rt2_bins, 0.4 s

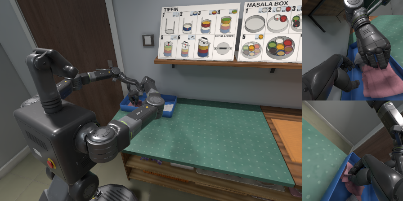R 573 73 844, 4 12 -99, -28 96 10, 0, tips 13 37 125, 20 51 126, 4 53 126, -13 47 122, -27 49 109. L 669 123 873, 2 -25 -97, -43 87 -24, 40, tips 15 -19 124, 21 -74 125, 4 -74 126, -12 -75 121, -28 -77 109. Base. Camera -172 -583 1509, 69 47 -55, 52 -85 -7

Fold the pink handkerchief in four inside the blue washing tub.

0 128 128 128 128 128 128 255 128 128 128 128 128 128 128 128 128 128 128 128 128 128 128 133 134 134 117 125 134 149 128 128 128 128 128 128 128 128 128 128 128 128 128 128 128 128 128 128
